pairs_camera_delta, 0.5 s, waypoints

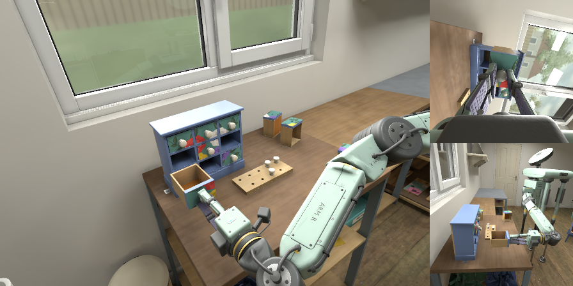R -21 137 561, -52 -37 77, -23 -81 -54, 19. Base. Camera 528, -10 -87 -48

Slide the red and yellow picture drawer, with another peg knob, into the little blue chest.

position x=-17 y=-45 z=+91 rotation rx=-0.1 ry=-0.1 rz=-0.1 grip=-19 | base forward=+0 left=+0 turn_left=+0.0
